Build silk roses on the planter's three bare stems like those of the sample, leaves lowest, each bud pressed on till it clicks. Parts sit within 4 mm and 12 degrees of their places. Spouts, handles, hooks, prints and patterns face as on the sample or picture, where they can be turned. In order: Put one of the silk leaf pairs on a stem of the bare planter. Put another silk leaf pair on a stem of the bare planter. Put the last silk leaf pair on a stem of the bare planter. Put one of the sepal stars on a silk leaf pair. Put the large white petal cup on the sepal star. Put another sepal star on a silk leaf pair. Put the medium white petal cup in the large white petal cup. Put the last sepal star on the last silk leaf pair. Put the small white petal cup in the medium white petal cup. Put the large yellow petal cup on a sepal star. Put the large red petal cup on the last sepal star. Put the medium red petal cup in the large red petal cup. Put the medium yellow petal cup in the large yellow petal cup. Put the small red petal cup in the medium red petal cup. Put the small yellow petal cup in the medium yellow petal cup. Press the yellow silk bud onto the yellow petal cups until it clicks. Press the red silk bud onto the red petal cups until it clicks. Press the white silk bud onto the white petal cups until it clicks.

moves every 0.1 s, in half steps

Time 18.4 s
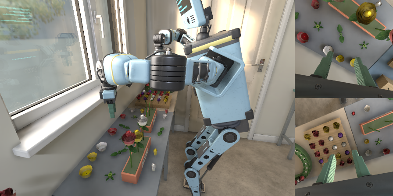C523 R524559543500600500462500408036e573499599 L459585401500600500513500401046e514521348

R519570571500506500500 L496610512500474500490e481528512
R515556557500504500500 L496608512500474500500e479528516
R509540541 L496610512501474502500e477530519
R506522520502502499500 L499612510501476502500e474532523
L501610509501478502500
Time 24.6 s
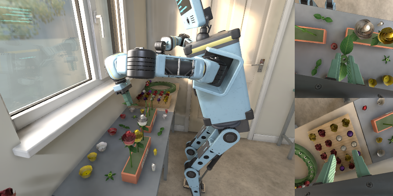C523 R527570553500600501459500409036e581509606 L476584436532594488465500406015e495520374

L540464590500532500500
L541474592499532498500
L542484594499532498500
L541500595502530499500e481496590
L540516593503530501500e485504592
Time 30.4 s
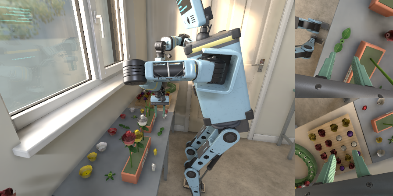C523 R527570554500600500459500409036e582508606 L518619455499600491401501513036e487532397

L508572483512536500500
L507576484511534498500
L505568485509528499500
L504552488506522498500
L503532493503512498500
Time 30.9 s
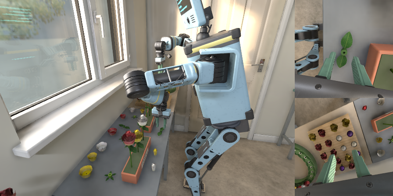C523 R527570554500600500459500409036e582508606 L519636451500600499408500538036e488543392

L502514499502504499500
hold
hold
L499516498e502518496
L499532498e508540490
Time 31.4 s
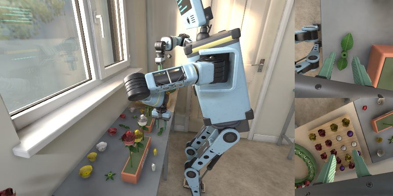C523 R527570554500600500459500409036e582509606 L520640451500600500408500539036e489546392

L499532498
L497522499
L500514500
L501508502
hold
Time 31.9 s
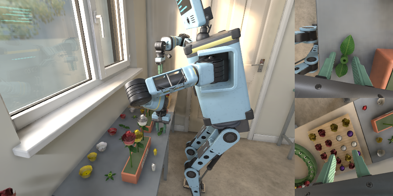C523 R527570554500600500459500409036e582509606 L519645451500600500408500539036e490551391

hold
L500500500500498500477
hold
hold
hold
hold
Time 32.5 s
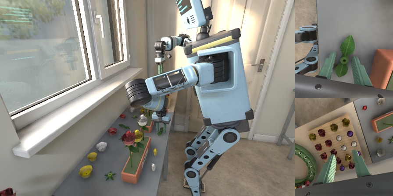C523 R527570554500600500459500409036e582509606 L519645451500600500408500538029e490552391

hold
hold
L500500500500500500496
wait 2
L500496500
L501480502500498500500
L502460506500494500500
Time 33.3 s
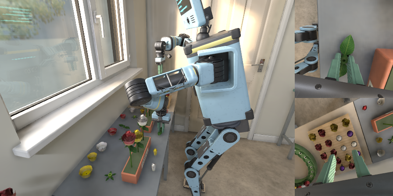C523 R527570554500600500459500409036e582509606 L519643451500600500407500537015e490551391

L503436519500482500500
L504418533500472500500
L501414539500466500500
L497416544500462500500e489458531
L495424548500464500500e490458537
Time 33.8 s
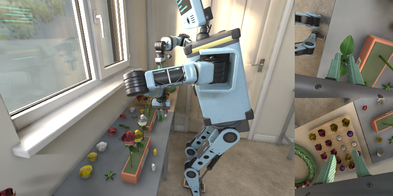C523 R527570554500600500459500409036e582509606 L520622459500600500401500512015e488541395

L488432552500464500500e493464538
L480438558500464500500
L476446560501462497500
L469452564502462499500
L464458567500464500500
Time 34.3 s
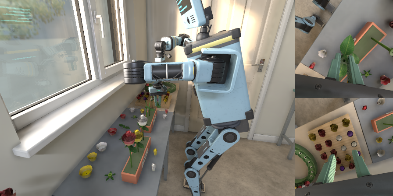C523 R527570554500600501459500409036e582508606 L514606475500600500403500477015e486534406

L462460571500464500500
L460460572500464500500
L461460577501464502500e504478559
L461462577501466502500e508478561
L468468562500474500500e509484551
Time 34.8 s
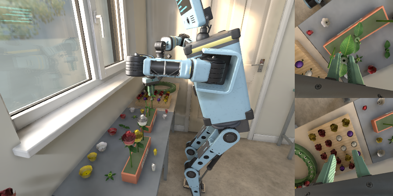C523 R527570554500600501459501409036e582509606 L504595495500600500416500446015e487529422

L479476546500482500500
L491490523
L497496507501498502500
hold
hold
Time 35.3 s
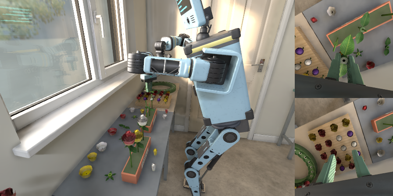C523 R527570554500600500459500409036e582509606 L501591502500600500420500439015e488527427

L500500500
L501502502
L511506510
L521512518
L521514518
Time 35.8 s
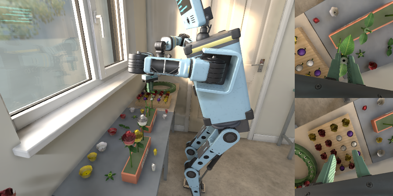C523 R527570554500600500459500409036e582509606 L504593504500600500420500439015e489528429

L517514515
L511512510
L508512505
L503514501
L500520500
